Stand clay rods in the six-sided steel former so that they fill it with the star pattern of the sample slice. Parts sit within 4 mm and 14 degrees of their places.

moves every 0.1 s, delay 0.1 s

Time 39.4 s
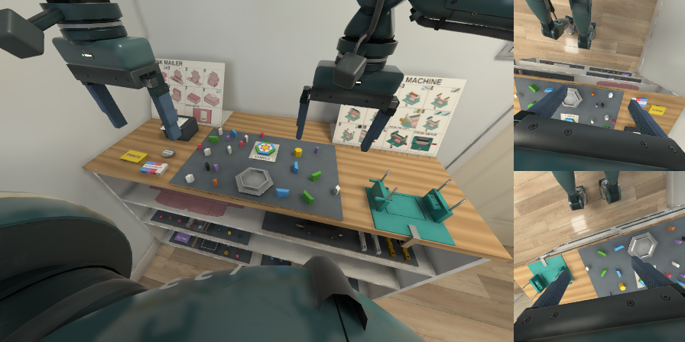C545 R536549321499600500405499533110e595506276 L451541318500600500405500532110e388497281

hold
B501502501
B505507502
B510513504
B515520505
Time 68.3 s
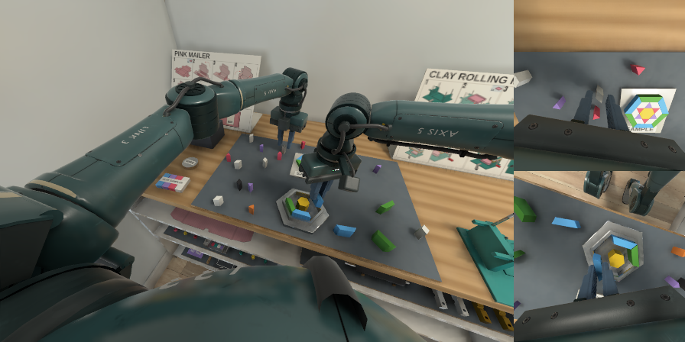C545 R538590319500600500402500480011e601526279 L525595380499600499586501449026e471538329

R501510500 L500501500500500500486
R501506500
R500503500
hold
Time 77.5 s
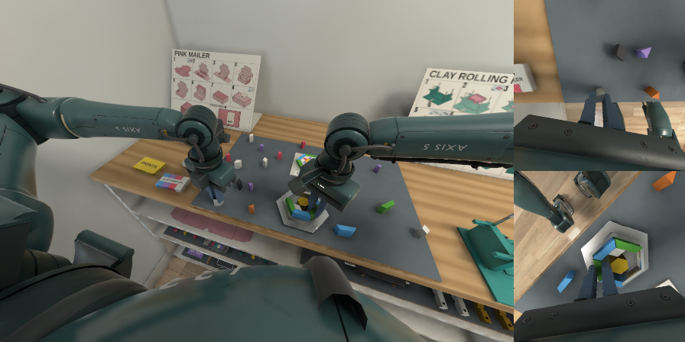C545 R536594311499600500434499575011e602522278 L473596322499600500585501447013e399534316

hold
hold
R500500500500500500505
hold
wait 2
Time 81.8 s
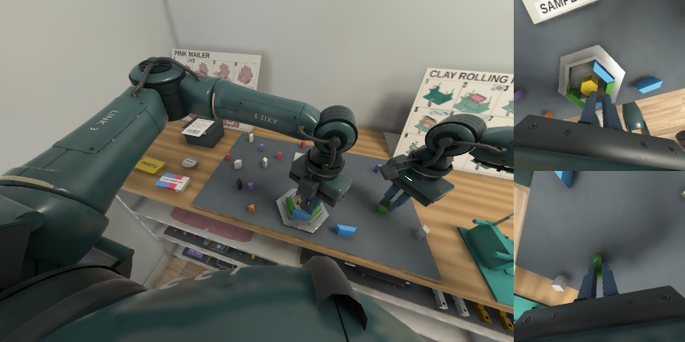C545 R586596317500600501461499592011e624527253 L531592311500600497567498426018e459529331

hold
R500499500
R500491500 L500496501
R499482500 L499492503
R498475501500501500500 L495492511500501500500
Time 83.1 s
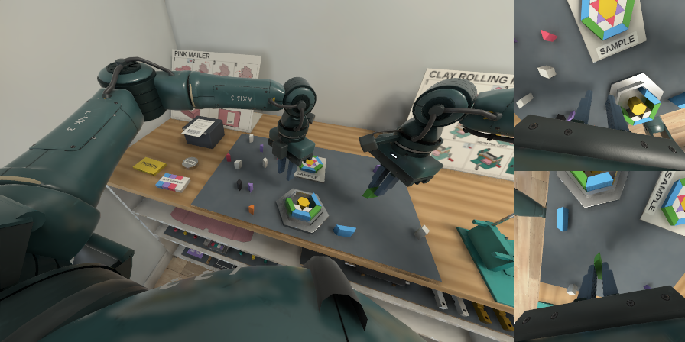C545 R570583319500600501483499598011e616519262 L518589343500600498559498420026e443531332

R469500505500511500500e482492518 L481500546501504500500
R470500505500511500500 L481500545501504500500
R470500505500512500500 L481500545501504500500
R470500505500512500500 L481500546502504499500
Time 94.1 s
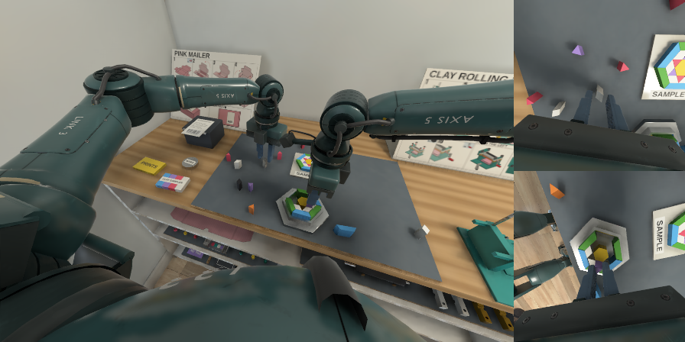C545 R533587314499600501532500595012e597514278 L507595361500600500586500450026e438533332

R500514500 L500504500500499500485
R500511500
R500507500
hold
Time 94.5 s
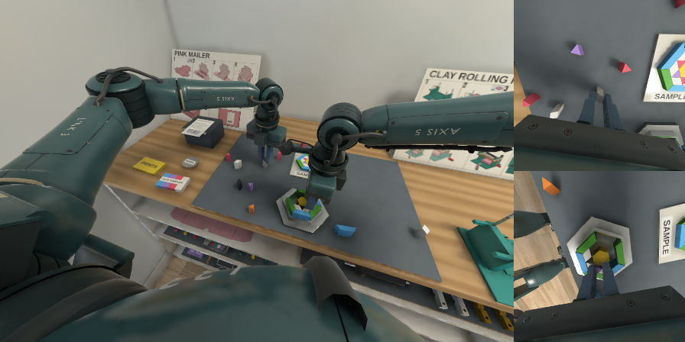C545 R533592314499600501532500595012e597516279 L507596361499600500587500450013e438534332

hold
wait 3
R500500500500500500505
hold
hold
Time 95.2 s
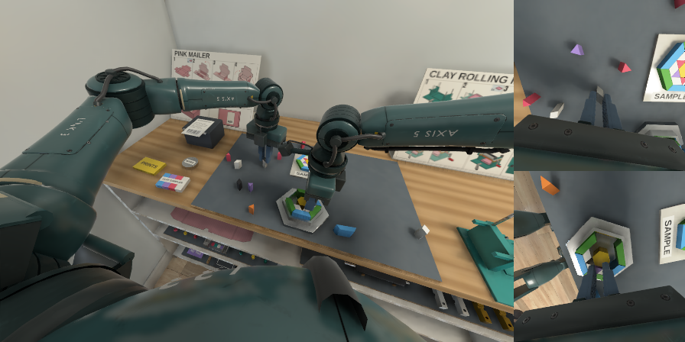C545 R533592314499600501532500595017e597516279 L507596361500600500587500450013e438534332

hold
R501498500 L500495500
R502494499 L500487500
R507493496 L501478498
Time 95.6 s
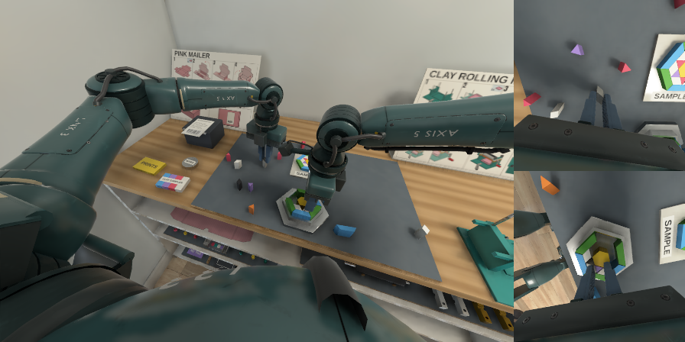C545 R533591314499600501532500595017e598516279 L507594361500600500587500450013e438533332

R515494492500499500500 L503472496500498501500
R527496487499497500506 L508473490500494501500
R538499481499497500500e530498473 L514483481500490500500e507487499
R544500478500497500500 L519492472500486500500
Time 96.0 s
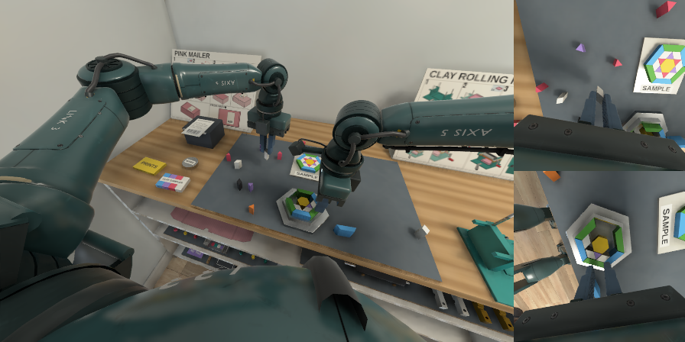C545 R542589310499600500530500596023e607515271 L509583358499600500590501456013e440527332

R546500477500496500500 L523497466500483500500
R547500477500496499500 L524500465500482500500
R546500477500496499500 L525500464500481500500
R545499477500496499500 L526500463500481500500
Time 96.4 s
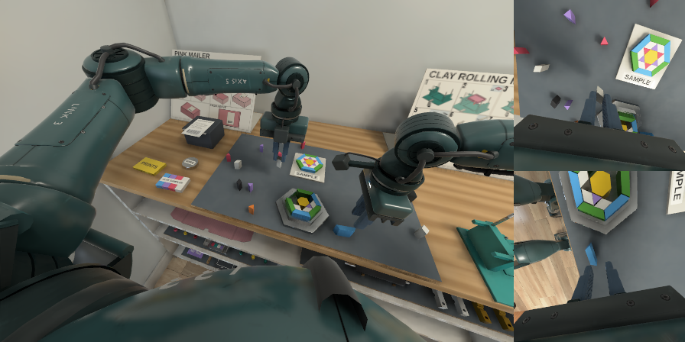C545 R563589300499600501524499597023e623518251 L519583344499600501598501480013e447525331

R542498479499497500500e520508455 L525500463500481500500
R534498483499498500500e514505462 L524501465499481500500
R521499489 L522503468499483500500
R511499495500499499500 L517504475500487500500
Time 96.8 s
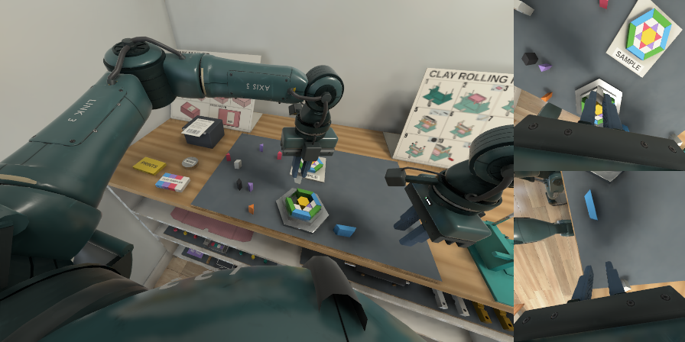C545 R579588291499600501520499598023e629521235 L530583328499600500600501509013e457523331

L511503483500491500500
R501500500 L506501491500495500500
L502501497
hold
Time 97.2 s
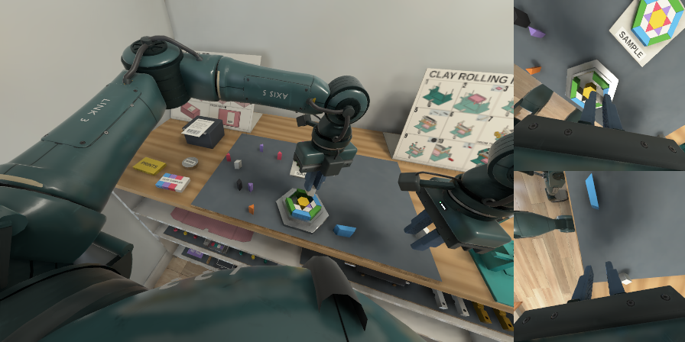C545 R581588291500600501519499598023e630521234 L535584321498600501598502521013e461522330

hold
hold
L500503500
L500507500499499500500
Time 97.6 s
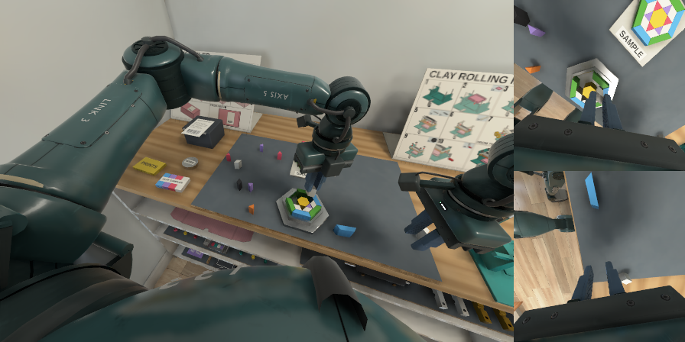C545 R581588291500600501520499598023e630521234 L535584321498600501598502520013e461523330

L500509500
L500509500
L500511500501500499500
L500513500502500498500
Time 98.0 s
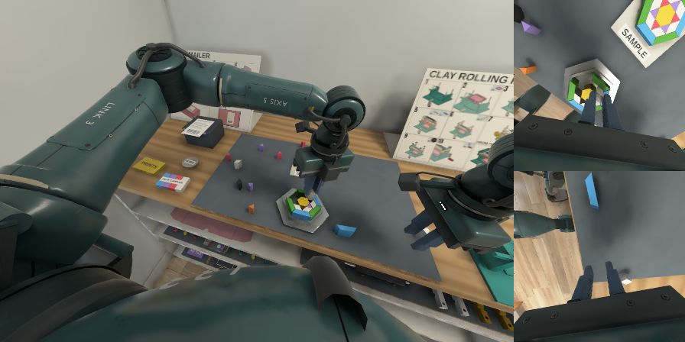C545 R581588291500600501520499598023e630521234 L535589321499600500598501521013e461525330

L500511500502500498500
L500507500e499499500
hold
hold
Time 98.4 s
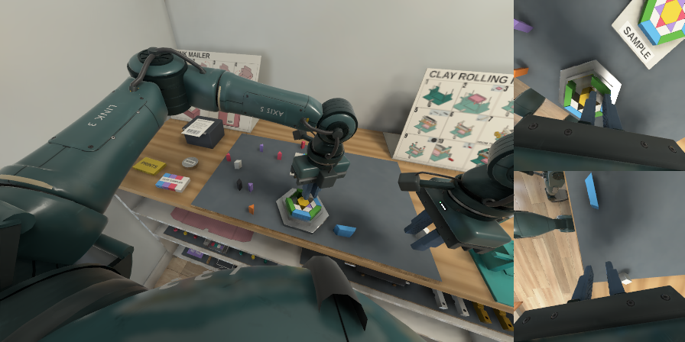C545 R581588291500600501520499598023e630521234 L535592321501600502598499521013e461525331

L500500499500500499505
hold
hold
hold
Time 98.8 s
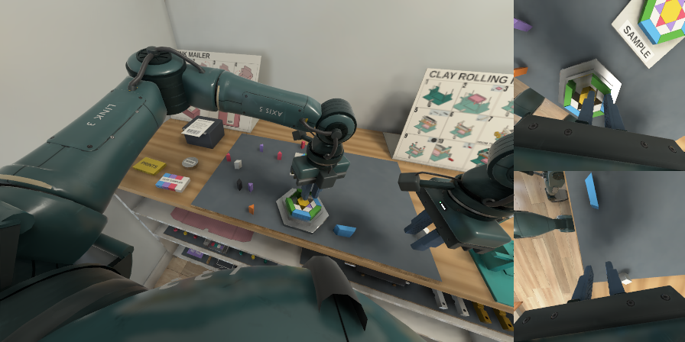C545 R581588291500600501520499598023e630521234 L535592321502600502598498521018e460525331

L500500501
L499496501500501501500
R498500501 L497492502
R493500502 L491492508500503500500
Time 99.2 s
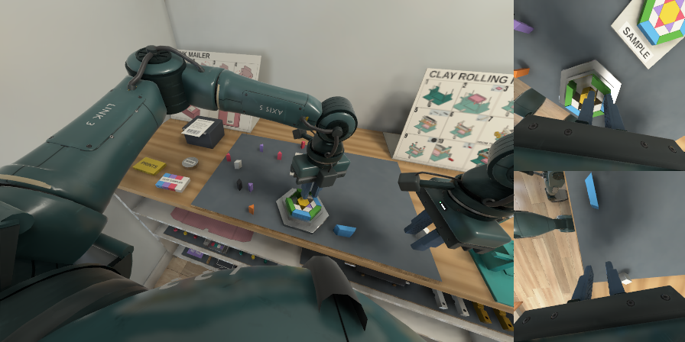C545 R581588291500600501520499598023e630521234 L534590322501600502598499520018e460525331

R485500505 L482495515500506500507
R470500510 L472498522500510500500
R458501514 L465499528500513500500
R452504516e475490549 L460500532499514500500
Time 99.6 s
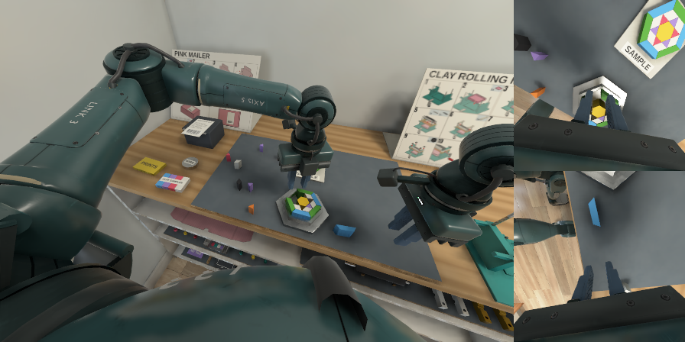C545 R569588295500600501519499598023e625518247 L522589331501600502600499506025e447525332

R454507515e473491545 L460500532499514501500
R465506512 L460500532500514501500
R479504507 L460500532500514501500
R491503503 L459501532500514501500
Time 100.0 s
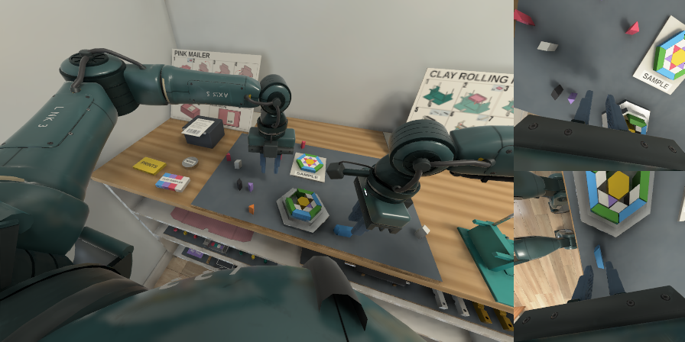C545 R553591300500600500520500598023e615516262 L504589345501600500599499485025e431527330

L461501532500514500500
L461500532500514501500
L460501532500515501500e478500492
L463503529500514501500
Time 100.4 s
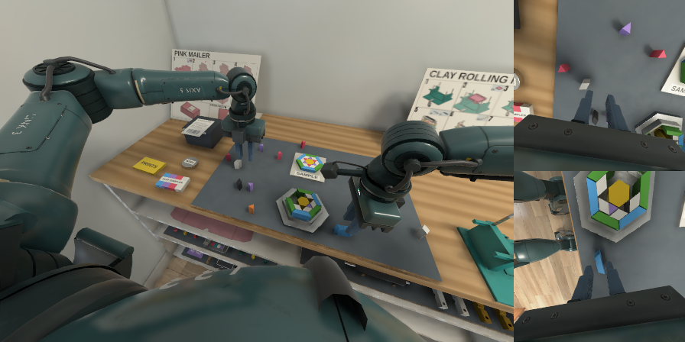C545 R553591300500600501520499598023e615516263 L487589359500600499593500464025e419529327

L467505526501512501500
R500500500 L476506519501508501500
L486504512500505500500
L494502505
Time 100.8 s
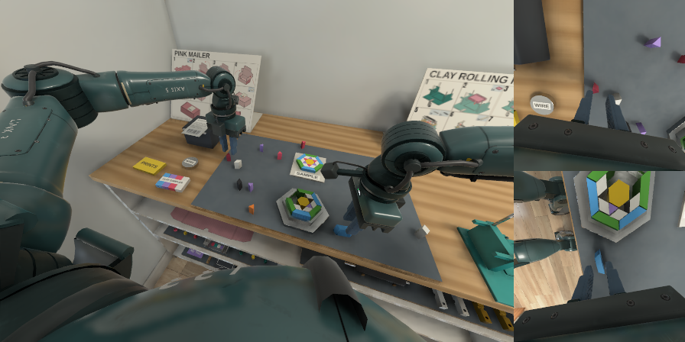C545 R553591300500600501520499598023e615516263 L476591368499600500587500451025e415531325

hold
hold
hold
hold
R500505500
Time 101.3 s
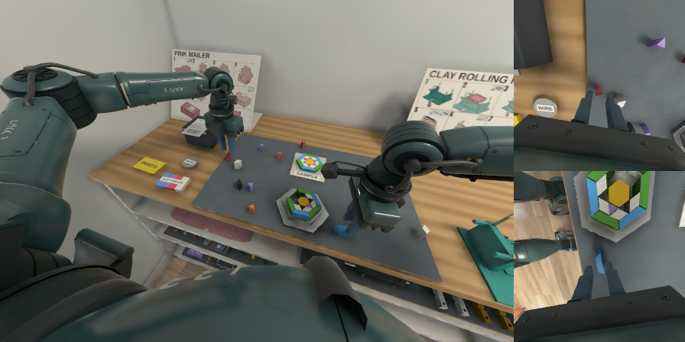C545 R553591300500600501520499598023e615516263 L475591368499600500587500451025e414531325

R500509500
R500511500
R500510500
R500507500
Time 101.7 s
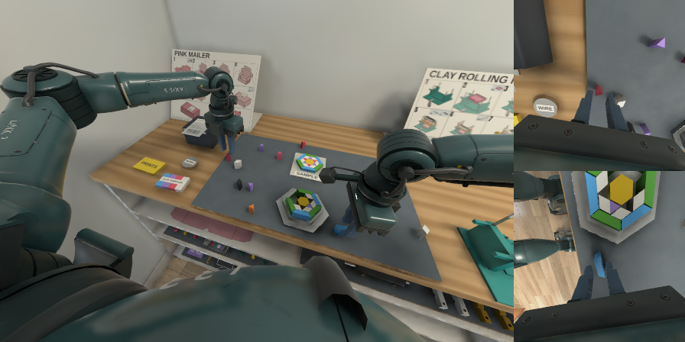C545 R553595300500600501520499598023e615518264 L475591368499600500587500451025e414531325

R500504500
R500502500 L500500501
hold
R500500500500500500486 L500500500
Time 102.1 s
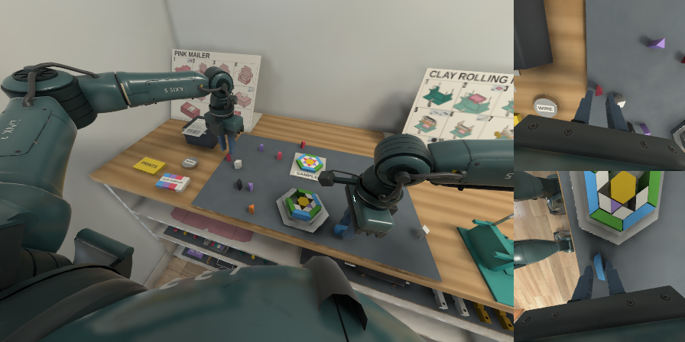C545 R553596300500600501520499598023e615519264 L475591368499600500587500451025e415531325

hold
hold
hold
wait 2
R500491500
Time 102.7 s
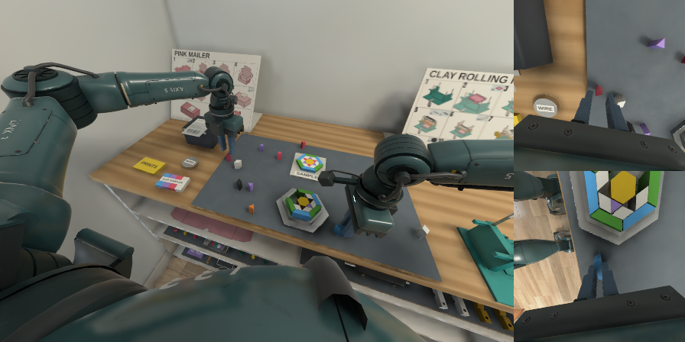C545 R553596300500600501520499598011e615519264 L475591368499600500587500451025e415531325

R500481500
R499474501500499500500
R497471503500497500500
R492477507500493500500
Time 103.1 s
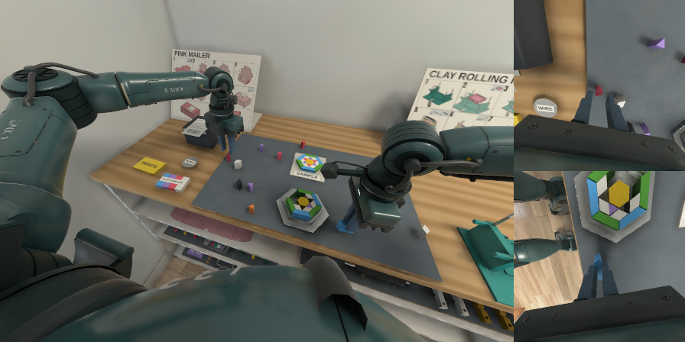C545 R552588300500600501518499598011e615515262 L475591368499600500587500451025e415531325

R488488510500489500500e488492510
R485496513499486500500
R482499515500484500500
R481500515500483500500
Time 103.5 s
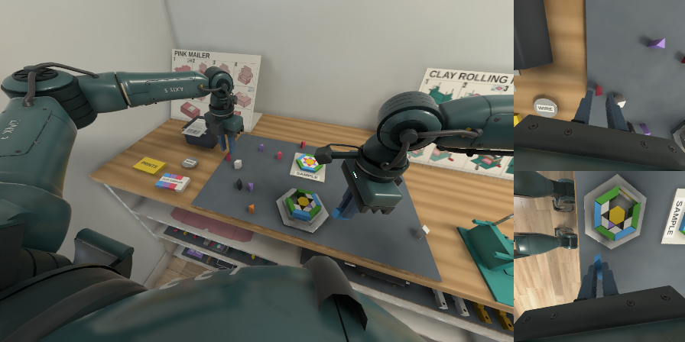C545 R547583305500600500500500600011e609513268 L475591368499600500587500451025e415531325

R482500515500483500500
R482500516500483500500
R482500516500483500500
R482500515500484500500
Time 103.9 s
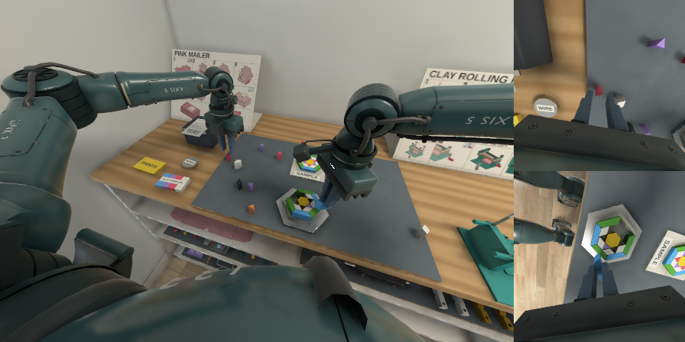C545 R538583312500600500474500597011e601515276 L475591368499600500587500451025e415531325

R481500515501483500500
R482501515501483501500
R482501515500484501500
R483502514500485500500
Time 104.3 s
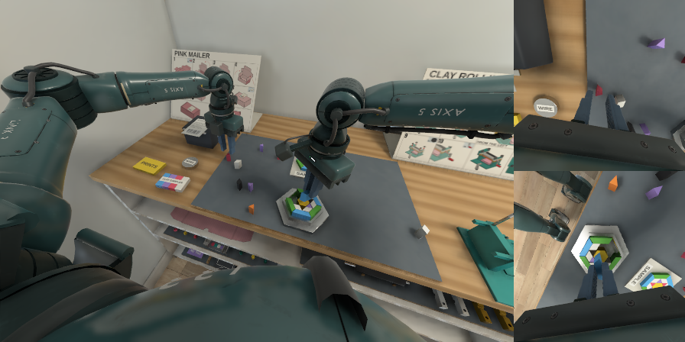C545 R530583319499600500450499587011e594517282 L475591368499600500587500451025e415531325

R485503512500486500500
R490503509500490500500
R494503506501494500500
hold
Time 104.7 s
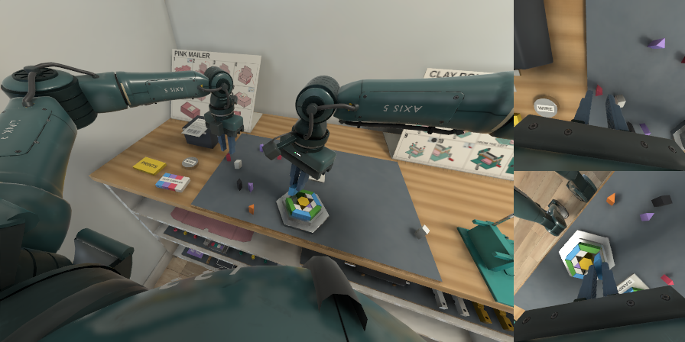C545 R524584323500600500435500576011e588519285 L475591368499600500587500451025e415531325

hold
hold
hold
R500503500 L500503500
R500507500 L500505500
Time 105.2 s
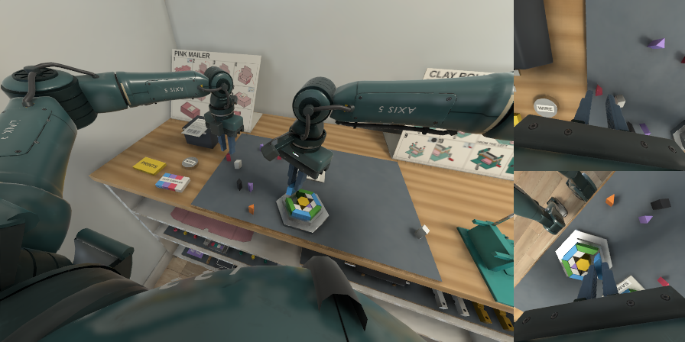C545 R524584324499600501434499575011e588519285 L475591368499600500587500451025e415531325

R500510500499500500500e498501501 L500507500
R500510500 L500508500
R500511499 L500508500
R501512498 L500506500
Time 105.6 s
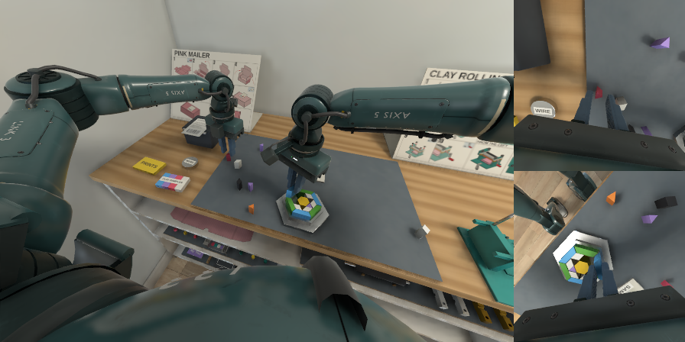C545 R524588324499600500434500575011e588521286 L475594368499600500587500451025e415532325

R501511499 L500503500
R500510500 L500501500500500500486
R500508500
hold
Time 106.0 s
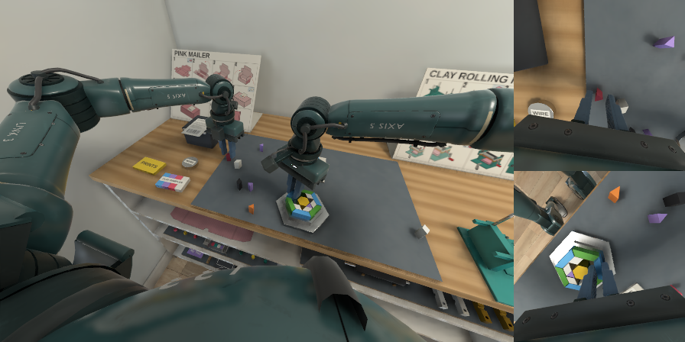C545 R524593323499600500434500575011e588523286 L475596368499600500587500451020e415533325

R500501500
hold
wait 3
R500500500500500500505
hold
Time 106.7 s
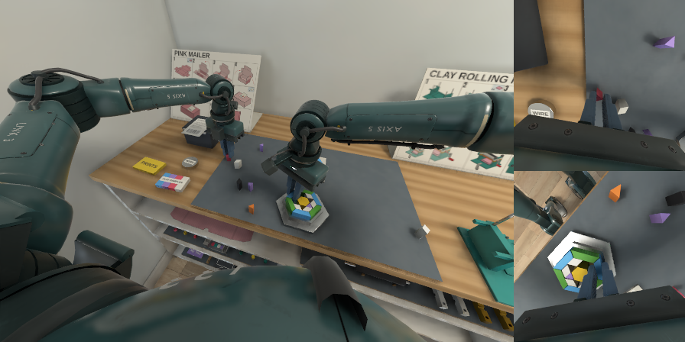C545 R524594323499600500434500575012e588523286 L475596368499600500587500451013e415533325

hold
hold
R500497500 L500495500
R500490500 L500487500
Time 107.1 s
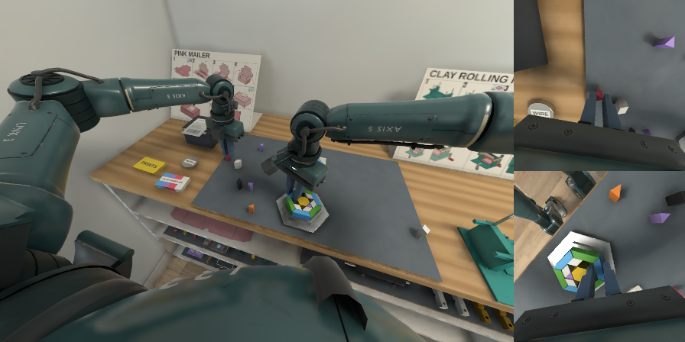C545 R524593323499600500434500575016e588523286 L475595368499600500587500451013e415532325

R503487499 L502478499
R508490497 L504472496500499500500
R518494494500501500509 L510474489500496500500
R529497491 L518482481500493500500
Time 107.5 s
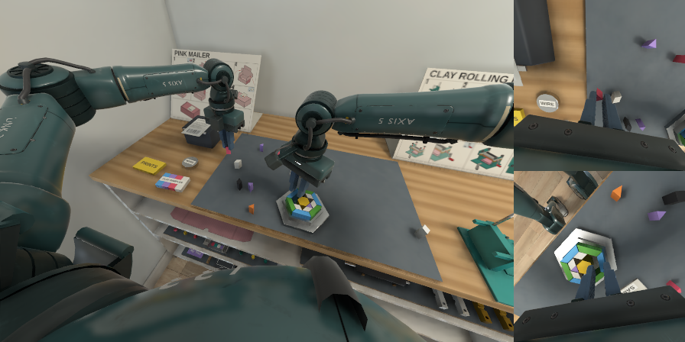C545 R528589322499600500435500576021e592520284 L478584366500600500589500454013e415528325

R539499488500501500500 L526491473500490500500
R544500486500501500500 L532497468500488500500e514492505
R546500485500502500500 L535500465500487500500e518492506
R546500485 L535501464500487500500e520492506
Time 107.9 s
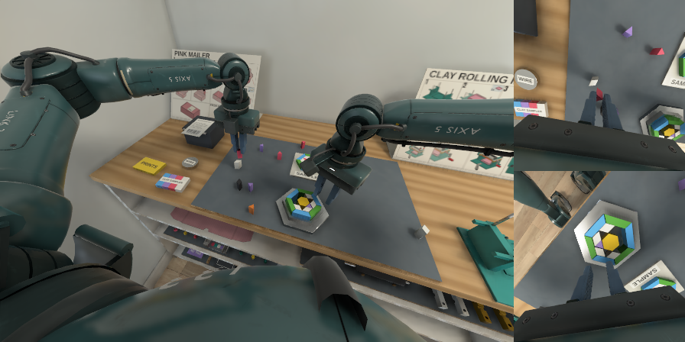C545 R547589316499600501436499577025e608521273 L491582352499600500595501470013e421525327

R546501485500502500500 L534501465499487500500e522493506
R547500485 L534500464499487500500e527496507
R546500485499501499500 L534499465500487500500e528496506
R546500485499502499500 L534500464500487500500e531494505
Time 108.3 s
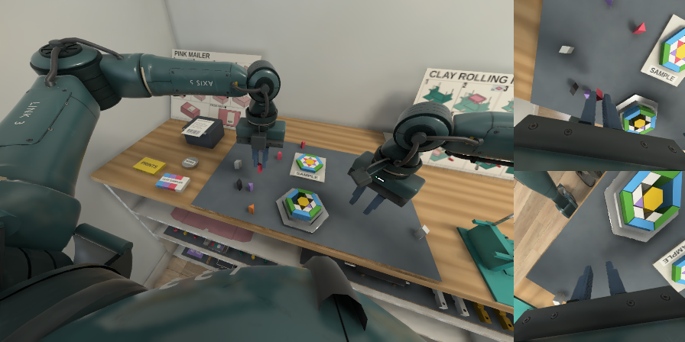C545 R568589310499600501438499578025e621522257 L506582337499600500599501489013e432523329

R546500485 L535500464499486500500e534493504
R547501484500502500500 L535500465499486499500
R545502485 L533501466500487499500
R541504487500501500500 L530503468500489500500
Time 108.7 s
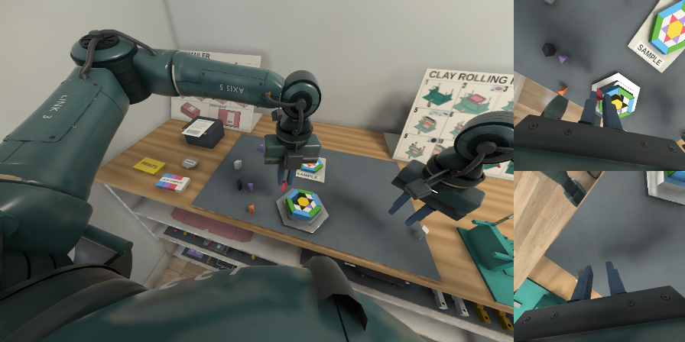C545 R588589303499600501440499580025e629526240 L521583321499600500600501509013e447520331

R533504490500501499500 L525503475500491500500
R521504493 L516503484500493500500
R511503496 L508502491
R504501499 L503501497
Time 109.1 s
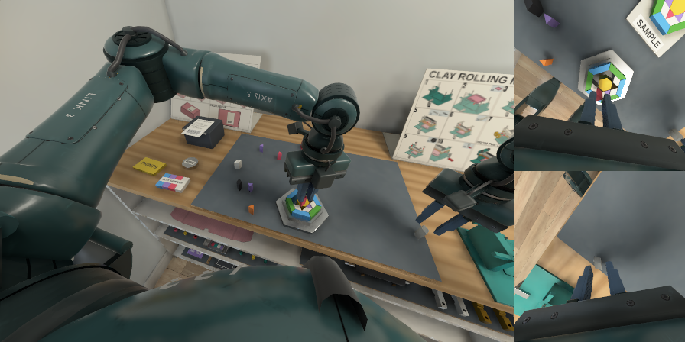C545 R599591299500600501441499581025e632529232 L529584313499600500598501519013e457520330

hold
hold
hold
R500504500 L500503501500499500500
R500508500 L500507501500498500500
